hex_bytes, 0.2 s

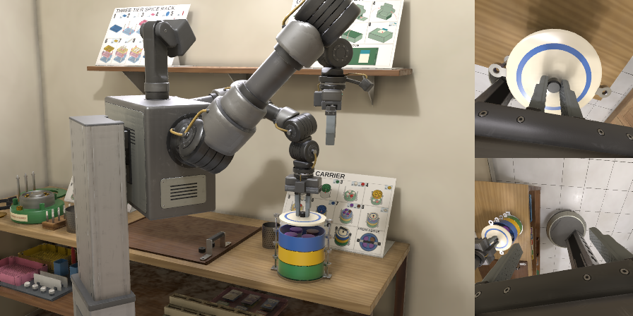R 237 200 1326, 0 100 0, -20 0 -98, 110. L 214 503 1665, 0 100 0, 92 0 -38, 20. Camera 715, 0 19 98, 100 0 0

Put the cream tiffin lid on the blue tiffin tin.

8007FF8008008008000007FF7FB83A800800800FFE
